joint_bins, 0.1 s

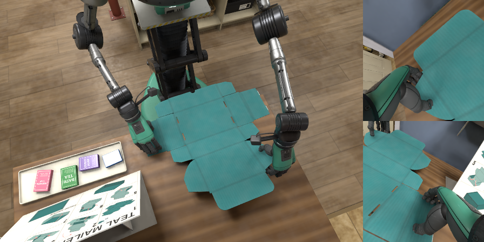R joints -5 26 -4 114 29 -60 16, 445 -215 819, 3 24 -97, 100 4 4, 69, tips 15 4 124, 21 89 126, 4 88 125, -12 88 121, -27 91 109. L joints 61 8 -38 44 28 -70 20, 656 133 863, -23 -1 -97, -97 1 23, 55, tips 15 -12 124, 21 -82 125, 4 -82 125, -12 -83 122, -27 -84 110. Torso joints 304. Base. Camera 700 -198 1598, -35 12 -93, 32 95 1

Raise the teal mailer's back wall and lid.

128 128 128 128 128 128 128 186 128 128 128 128 128 128 128 128 128 128 128 128 128 128 128 122 136 129 152 126 115 136 146 128 128 128 128 128 128 128 128 128 128 128 128 128 128 128 128 128 128 128
